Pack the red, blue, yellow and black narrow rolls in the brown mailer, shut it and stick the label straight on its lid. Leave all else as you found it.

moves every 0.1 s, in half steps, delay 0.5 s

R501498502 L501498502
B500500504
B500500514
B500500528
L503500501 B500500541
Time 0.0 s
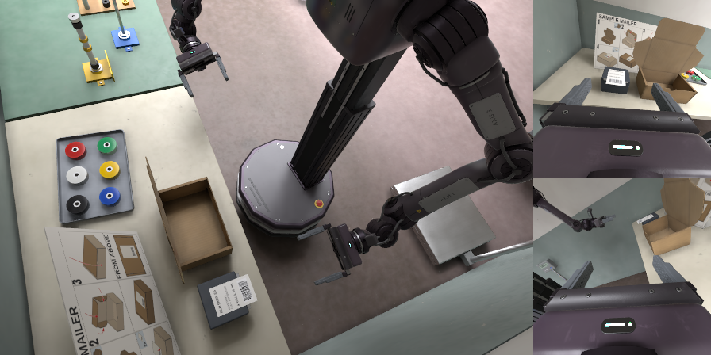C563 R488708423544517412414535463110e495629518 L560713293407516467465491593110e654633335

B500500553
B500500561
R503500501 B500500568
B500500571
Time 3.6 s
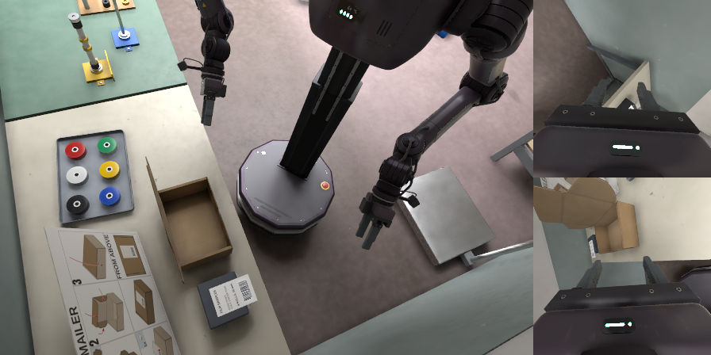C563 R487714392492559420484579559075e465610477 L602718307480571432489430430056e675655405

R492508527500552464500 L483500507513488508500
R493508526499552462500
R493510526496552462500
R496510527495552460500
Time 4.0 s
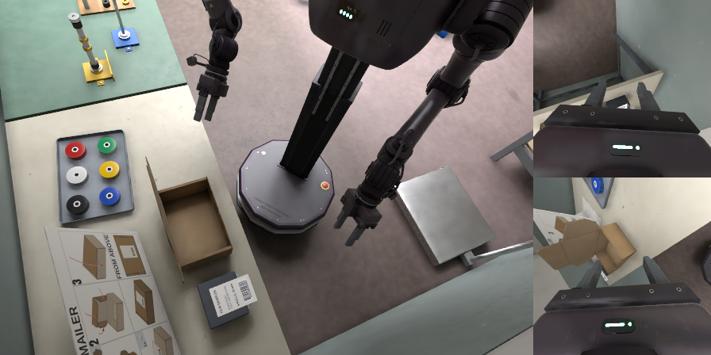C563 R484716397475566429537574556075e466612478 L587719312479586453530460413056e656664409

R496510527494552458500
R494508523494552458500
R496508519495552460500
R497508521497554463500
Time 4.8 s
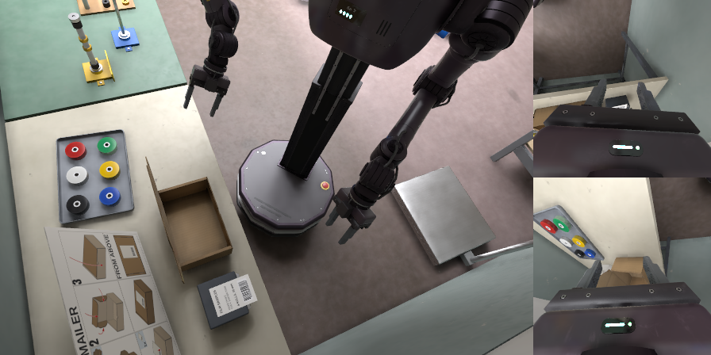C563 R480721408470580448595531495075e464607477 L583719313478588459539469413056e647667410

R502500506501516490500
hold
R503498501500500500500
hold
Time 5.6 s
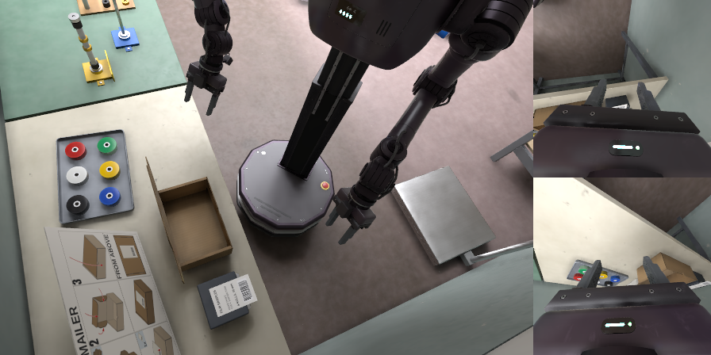C563 R479723414475589461584500446075e463600476 L583719313478588459539469413056e647667410

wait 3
B503499500
B513497500
B526494500
B537491500
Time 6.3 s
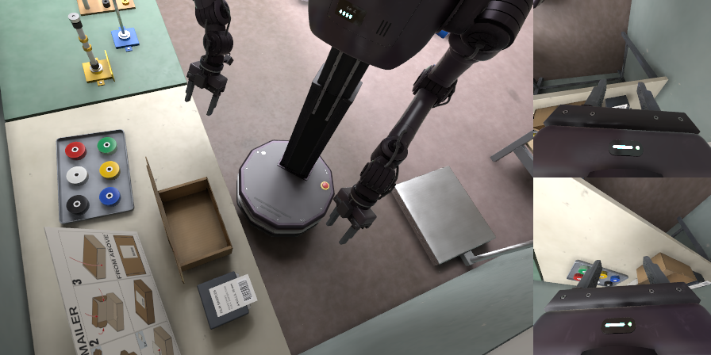C563 R479723414475589461584500446075e463601476 L583719313478588459539469413056e647667410

B543489499
B545489499
B540491500
B530493500
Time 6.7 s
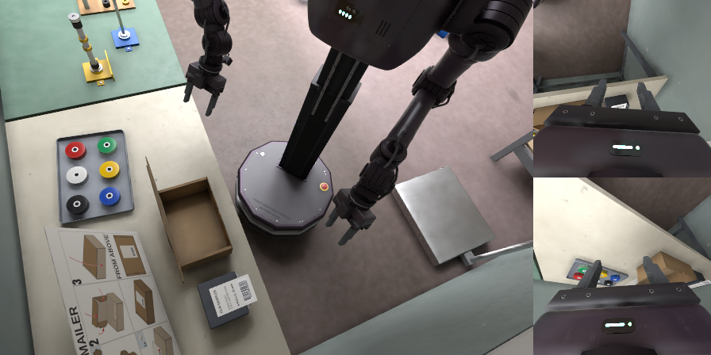C563 R478722412475588460584500446075e461601474 L582719312478588458539469413056e646667408

B518496500
hold
hold
hold
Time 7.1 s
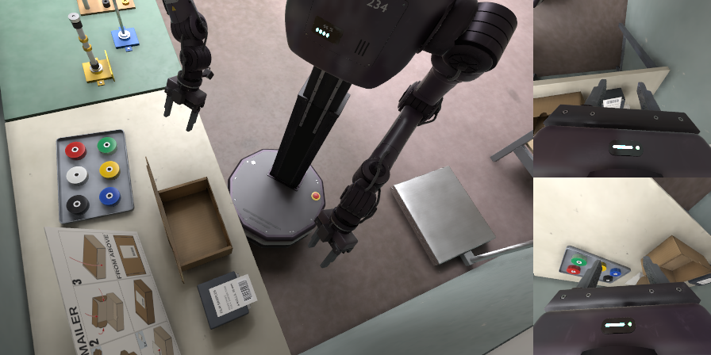C563 R463723396475589461584500446075e449601460 L567719295478589459538469413056e634667394

hold
hold
hold
hold
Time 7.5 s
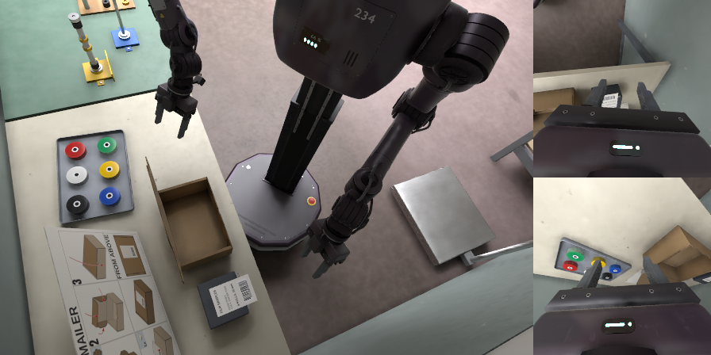C563 R460723391475589461584500446075e443600453 L564719291478588459538469413056e628666388

hold
L505498504
hold
R494502494499502496500
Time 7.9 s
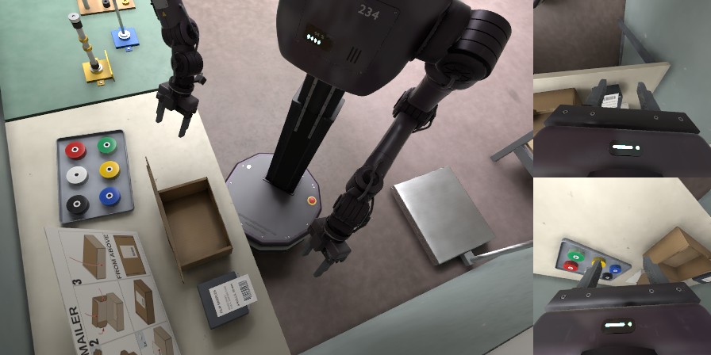C563 R460723391475588461584500446075e443601453 L564719291478588459538469413056e628667387

R476510478498506487500
R456520460496510476500
R436528444496510469500
R423532436495504467500
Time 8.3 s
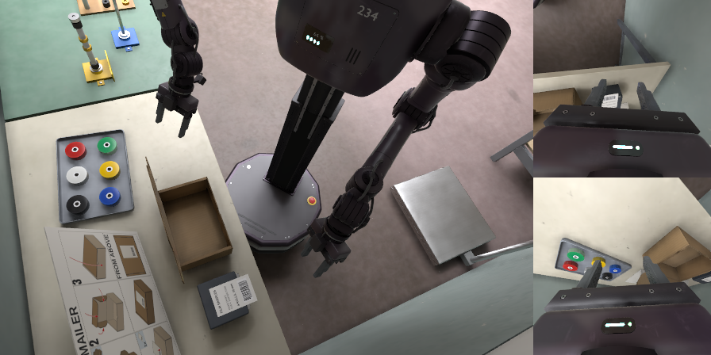C563 R460723391475588461584500446075e443601453 L564719291478588459538469413056e628667388

R419532434494494473500
R420530431494486484500
R416528429496482501500
R412526429497484517500
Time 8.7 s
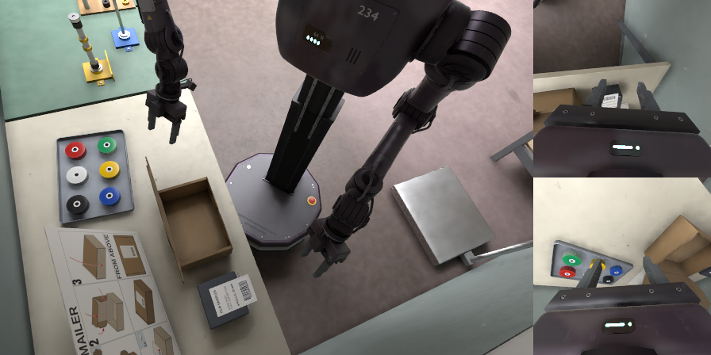C563 R452726385484590460581488442075e443600453 L564719291478588459538469413056e628667387

R407524430501492531500
R404520429505502540500
R403516430510510537500
R412510436510512525500
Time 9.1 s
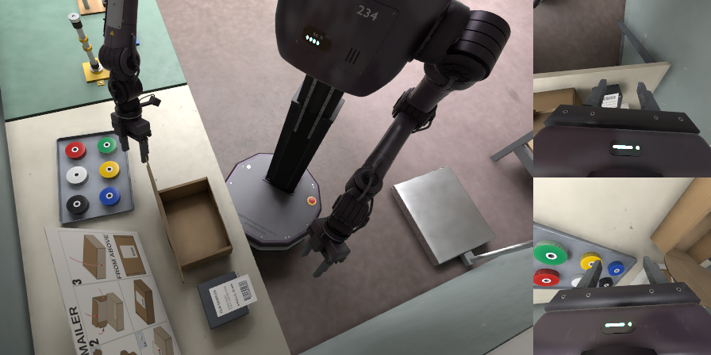C563 R433734370501590456581473448075e444613451 L564719291478588459538469413056e628667388

R432502449503508512500
R459498467499504503500
R482496488
hold
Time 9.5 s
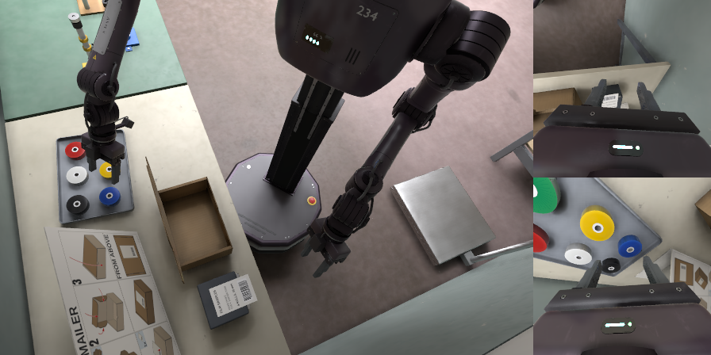C563 R412740354483589457587492451075e447630441 L564719291478588459538469413056e628667388

hold
hold
R496516491501494502500
R491536482501488502500
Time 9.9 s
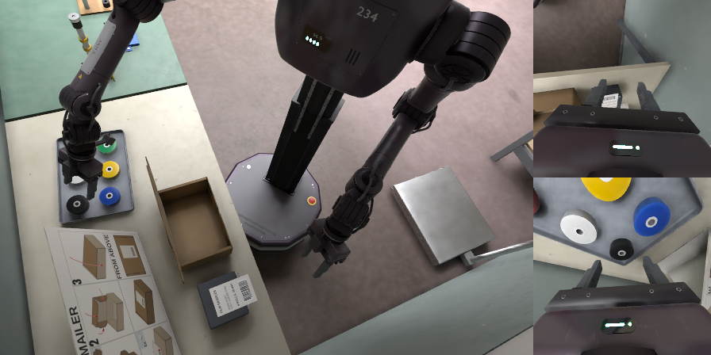C563 R399741344476589460584499446075e448638427 L564719291478588459538469413056e628667388

R490546478501488502500
R487548477500490500500
R491542480
R496530486
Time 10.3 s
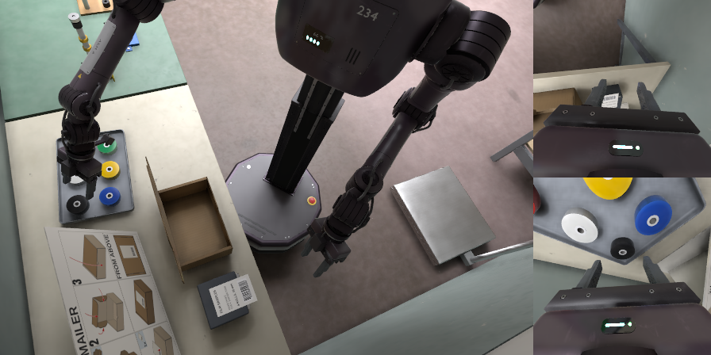C563 R398741344475588460585500447075e448638427 L564719291478588459538469413056e628667388

R499514496
R501502502
hold
R504496502501500502470
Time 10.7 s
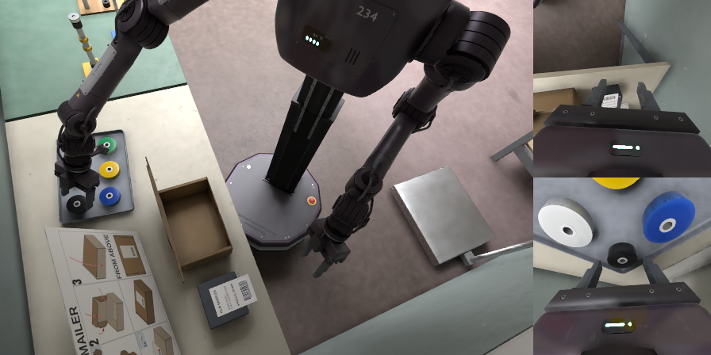C563 R395751339479589459589500454075e452643412 L564719291478588459538469413056e628667388

hold
hold
hold
hold
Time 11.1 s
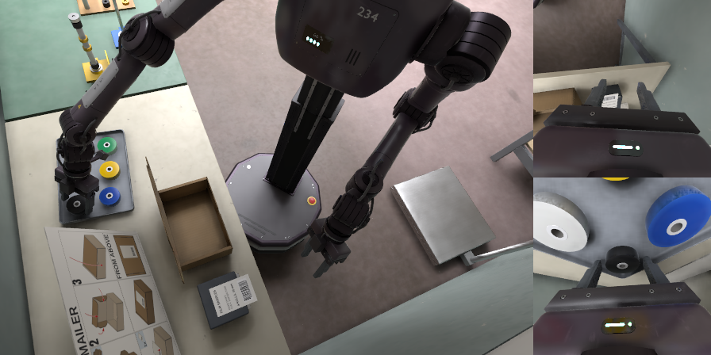C563 R394755337479589459589500454075e456645400 L564719291478588459538469413056e628667388

hold
R505494504
R504476507
R506452508
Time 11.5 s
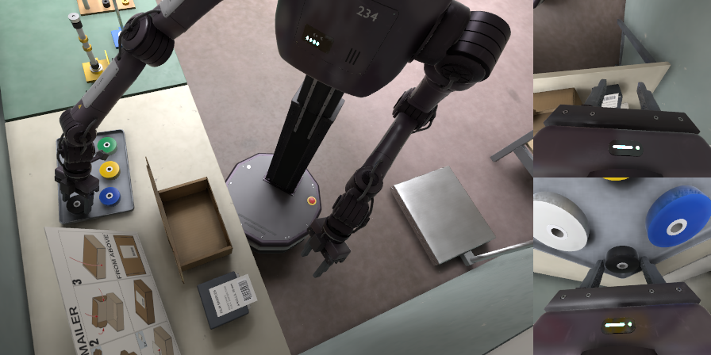C563 R394755337478589459589501454060e456645400 L564719291478588459538469413056e628667388

R512434514
R519424518497502499500e465462584
R534428530497504499500
R557444546500504500500
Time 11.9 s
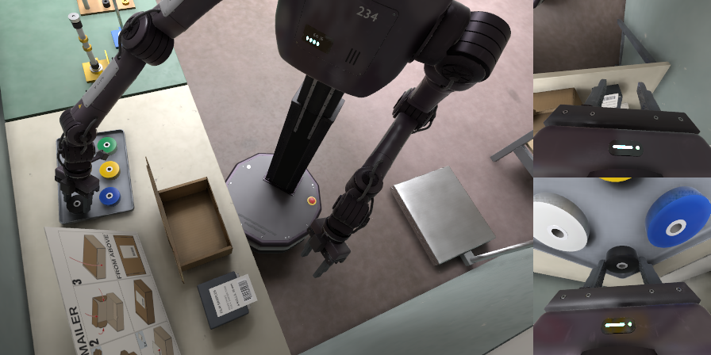C563 R395755337478589459589501454059e456645401 L564719291478588459538469413056e628667388

R575462558500506500500
R583476562497508499500
R585486566497508499500
R583490567500508500500
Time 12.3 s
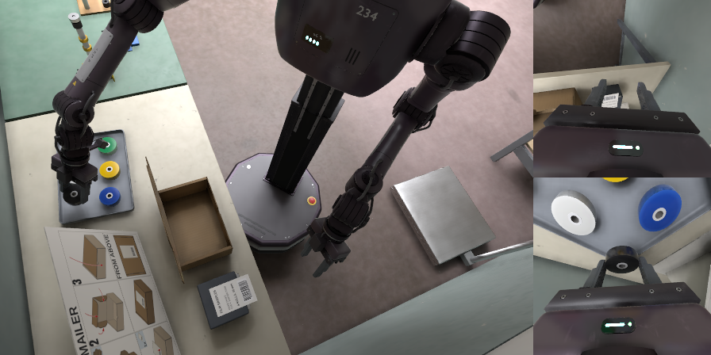C563 R397741341477588459588501453059e449639420 L564719291478588459538469413056e628666388

R583490567500508500500
R583490567498508501500
R583490567498508501500
R585490566500508500500
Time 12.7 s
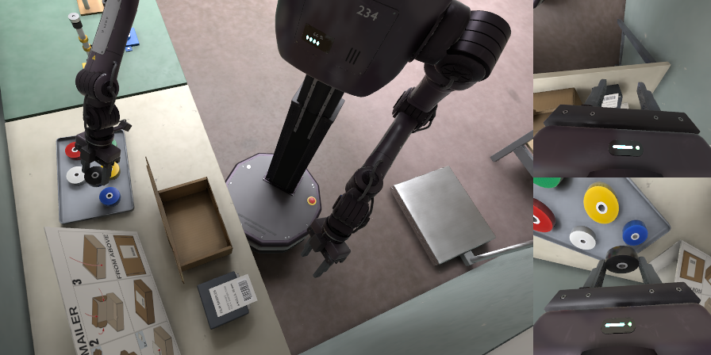C563 R413733354475588460585501448059e446629440 L564719291478588459538469413056e628666388

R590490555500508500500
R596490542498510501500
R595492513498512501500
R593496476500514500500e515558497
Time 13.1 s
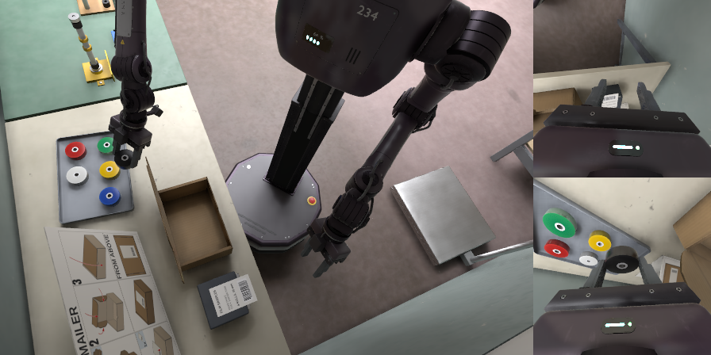C563 R431731369472588461582501443059e445618450 L564719291478588459538469413056e628666388

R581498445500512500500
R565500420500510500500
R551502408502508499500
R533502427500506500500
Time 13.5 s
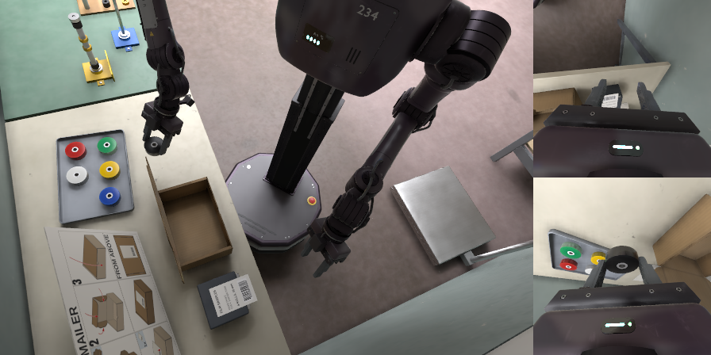C563 R451729379469588463577501437059e445612454 L564719291478588459538469413056e628667388

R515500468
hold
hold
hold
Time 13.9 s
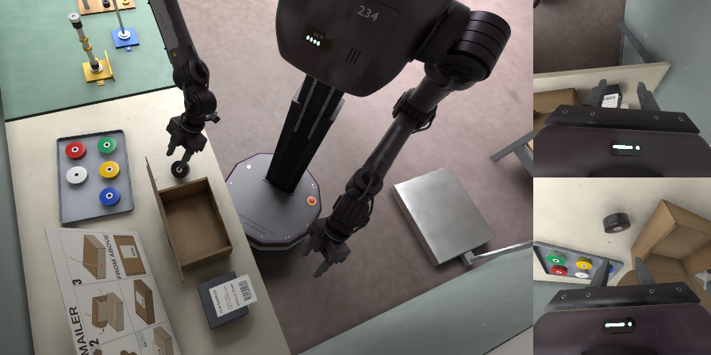C563 R467730365466588466571501430045e450629451 L564719291478588459538469413056e628667387

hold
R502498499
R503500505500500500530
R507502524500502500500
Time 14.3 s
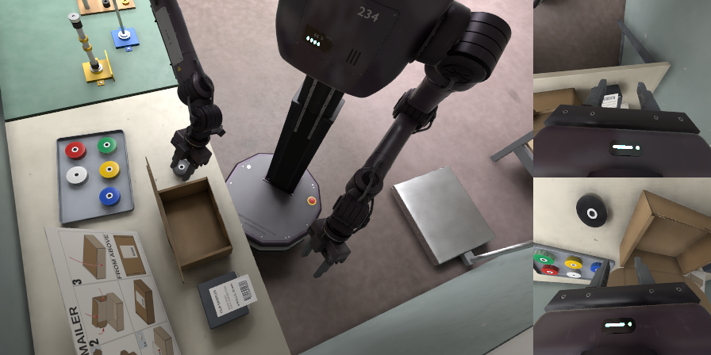C563 R470730358465588467570501429045e454638447 L564719291478588459538469413056e628667388

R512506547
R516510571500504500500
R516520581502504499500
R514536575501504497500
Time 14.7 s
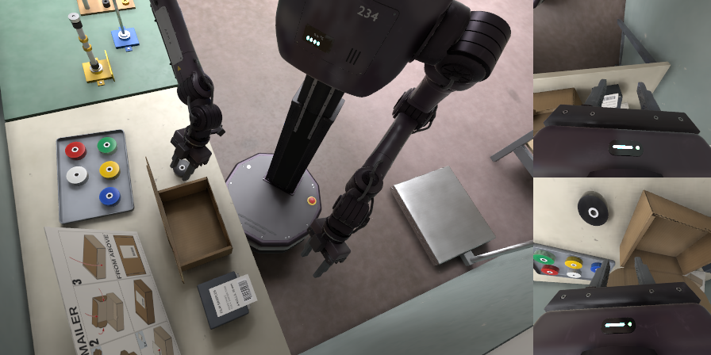C563 R470730358465588467570500429045e454638447 L564719291478588459538469413056e628667387

R509546557
R505544528
R500532507
R500514500
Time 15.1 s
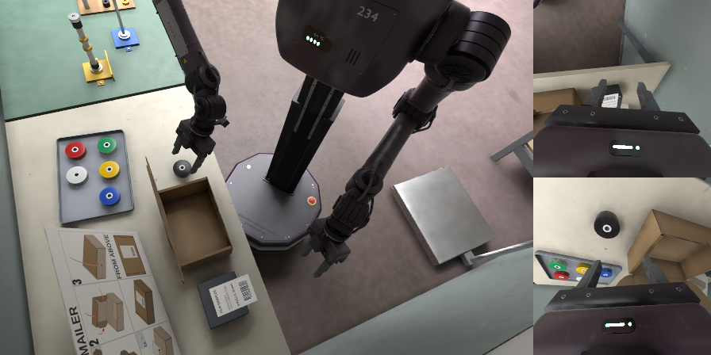C563 R473732370465588468568500427075e453634450 L564719291478588459538469413056e628667388

hold
R503498501
hold
R499506498
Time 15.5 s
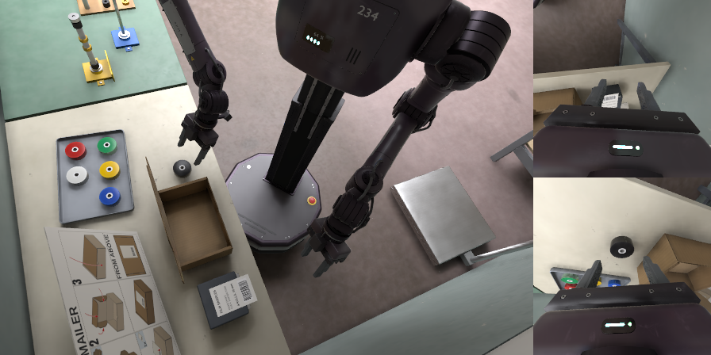C563 R474741380466588468567500426075e454634453 L564719291478588459538469413056e628667387

R492522491
R486538486
R485546481
R484546484
R486540486501500502500
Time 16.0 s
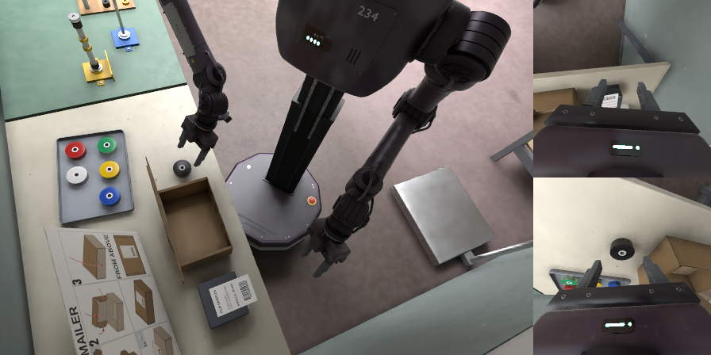C563 R474742380466589468567500426075e455636452 L564719291478588459538469413056e628667387

R489528491e506516484
R498512497
hold
hold
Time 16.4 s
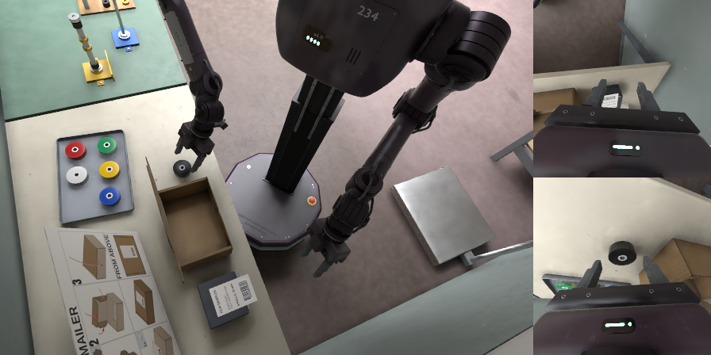C563 R471750377466588468567500426075e458640450 L564719291478588459538469413056e628667387

R502498503500500500470
hold
hold
hold
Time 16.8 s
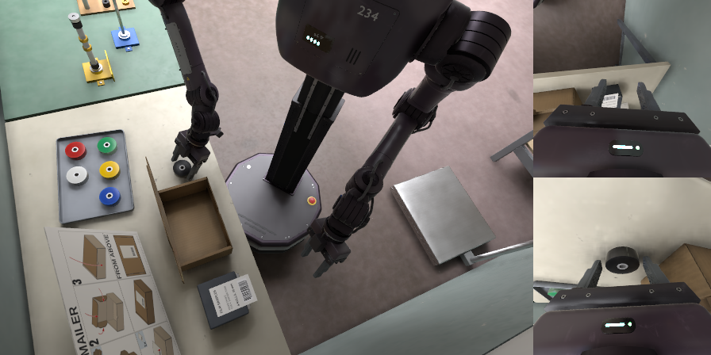C563 R468757374465588469567501426075e459644447 L564719291478588459538469413056e628667387

hold
hold
R502492499
R502474499
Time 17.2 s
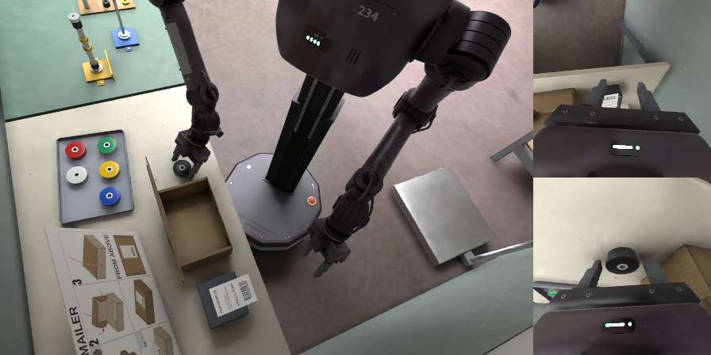C563 R468757374465588469567501426075e459644448 L564719291478588459538469413056e628667387

R503450501500502500500
R504424499
R508408494500502500500
R512406485500504500500
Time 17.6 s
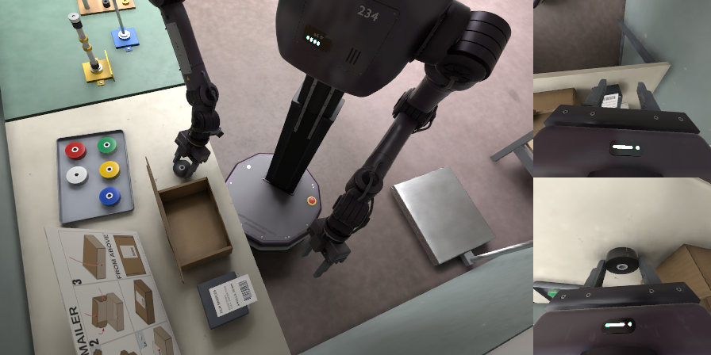C563 R468757374465588469567501426058e459644448 L564719291478588459538469413056e628667387

R517416464
R524440438500504500500
R529466418500504500500
R532486408
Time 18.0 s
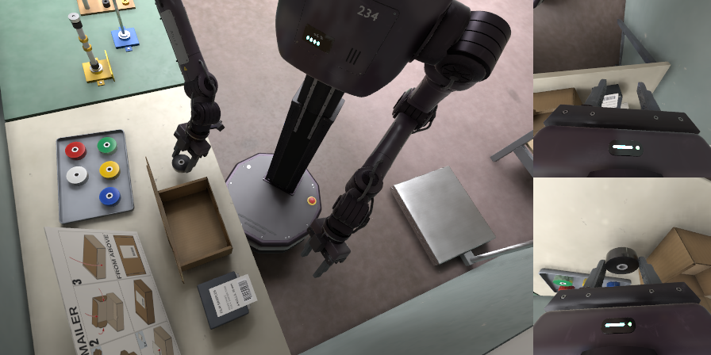C563 R469744374465589469567500426058e456638450 L564719291478588459538469413056e628667387

R534498407500502500500
R531504407498504501500
R531506407
R529508406500502500500
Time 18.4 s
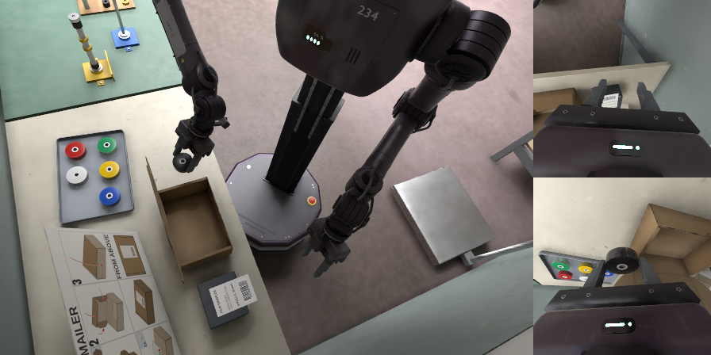C563 R472728364465589470564500424058e453635450 L564719291478588459538469413056e628667387

R527512407500502500500
R524512410500504500500e535530416
R521510421
R516506441
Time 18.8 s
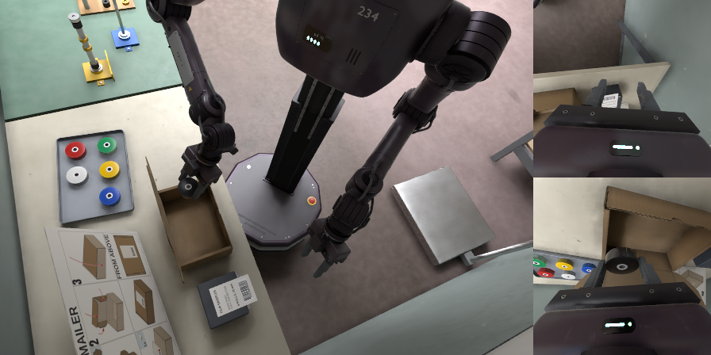C563 R479728342463588471563500422058e462651439 L564719291478588459538469413056e628667387

R511504466499500498500
R504500488
hold
hold
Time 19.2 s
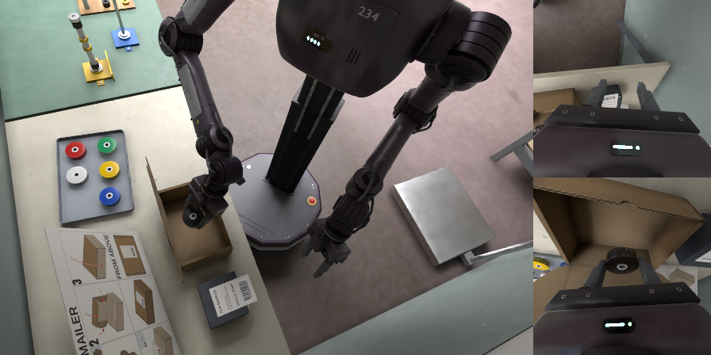C563 R483731322462588472561501421058e470660421 L564719291478588459538469413056e628667388

hold
hold
hold
R501500502
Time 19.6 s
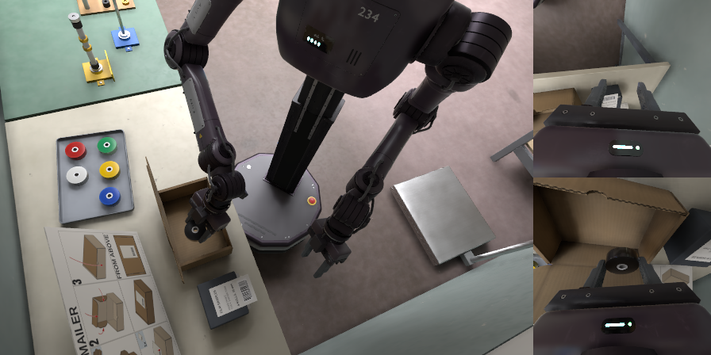C563 R485732315463589472561501421058e475662412 L564719291478588459538469413056e628667388

R499500503
hold
hold
R494518494
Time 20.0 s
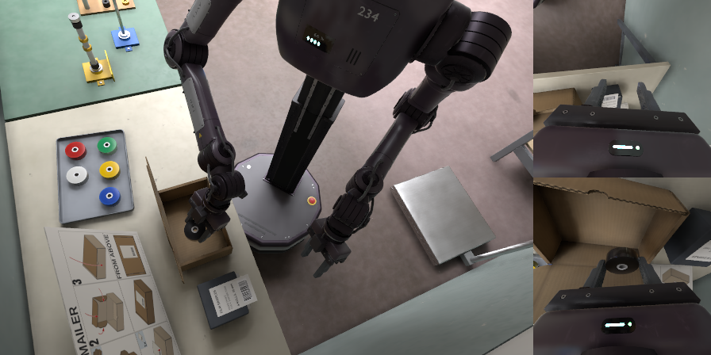C563 R485732315463589472561500421058e474662413 L564719291478588459538469413056e628667388

R485540488498500501500
R478560481
R476572478
R482564483
R489548491
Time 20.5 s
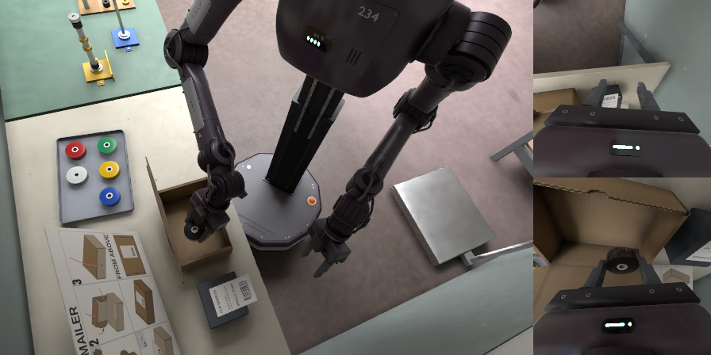C563 R485732315463589472561500421058e474662413 L564719291478588459538469413056e628667388

R493538497
R497530499498500501510
R498518501
hold
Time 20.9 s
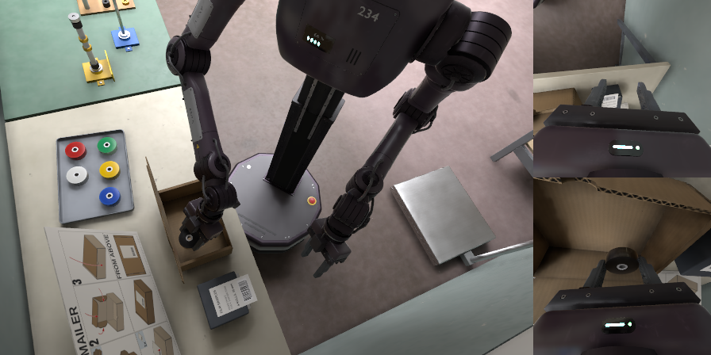C563 R480745311463588472561500420058e477663407 L564719291478588459538469413056e628667388

hold
hold
hold
R502496503
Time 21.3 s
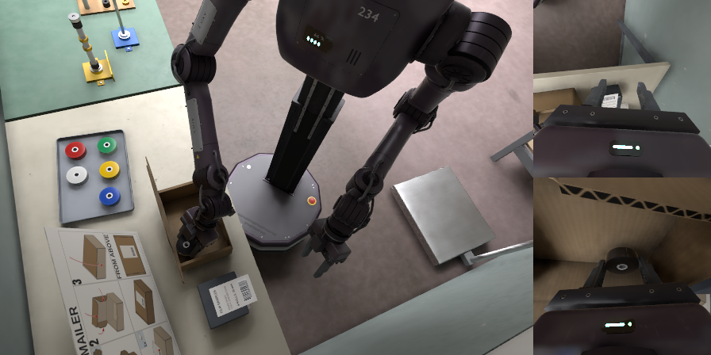C563 R478754309463588472561500420058e480663402 L564719291478588459538469413056e628667388

R508478509
R517458515e480496521
R527434525e473494532
R530416538500500500507e472494545
R524416554500502500500e470492556
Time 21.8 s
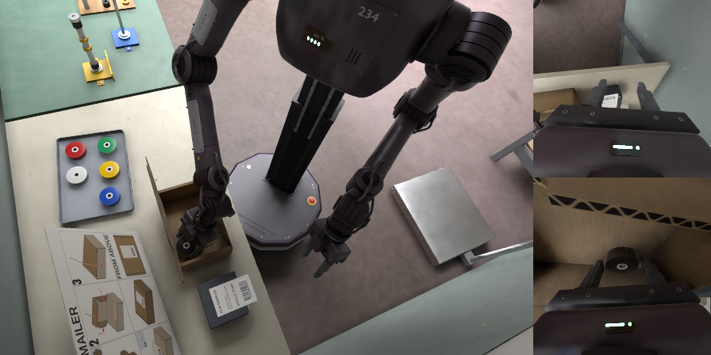C563 R478756309462588471561500420068e481663402 L564719291478588459538469413056e628667388

R511426567e469488562
R492450585500504500500e465480569
R474476597500508500500e459472576
R463492602501510502500
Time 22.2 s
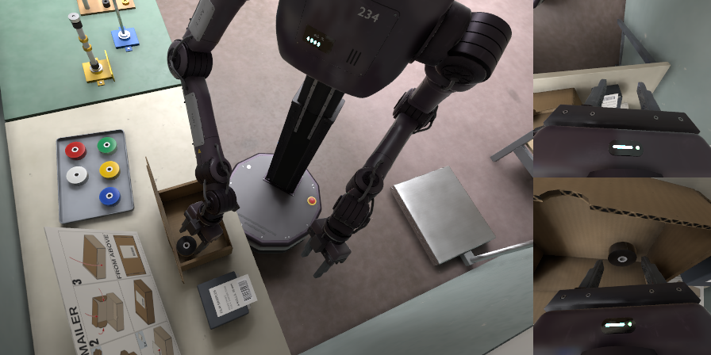C563 R482747312462588471561500420068e477663407 L564719291478588459538469413056e628667388

R458496603501508502500
R458498603498508501500
R459498600498510501500
R454498596501510502500
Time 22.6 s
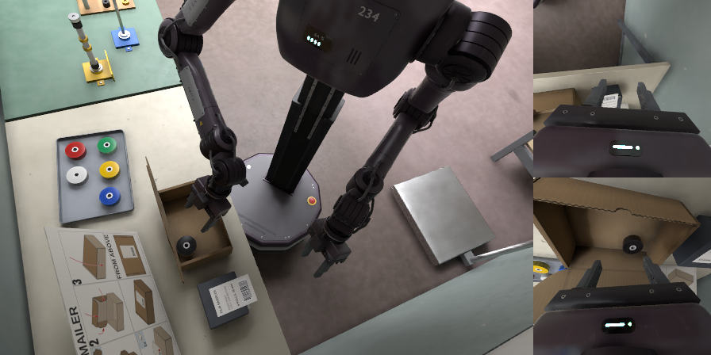C563 R484731327462588472559500420075e469659422 L564719291478588459538469413056e628667388

R444498593501508502500
R434500585500508500500e470426549
R426500576500508500500
R415500564500506500500
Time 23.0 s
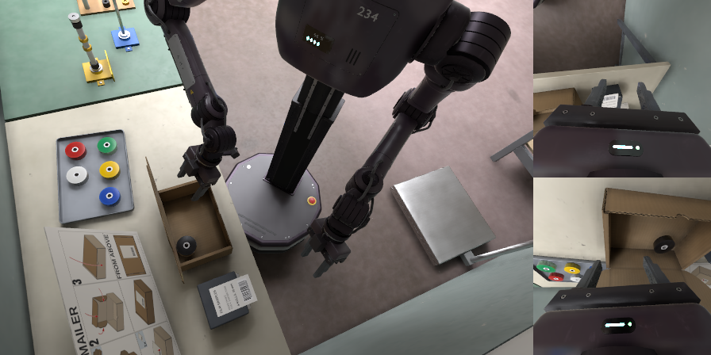C563 R476730349460588474554500416075e460649439 L564719291478588459538469413056e628667388

R409500551500506500500
R403500539502506499500
R398500528502506499500
R397500519502504499500
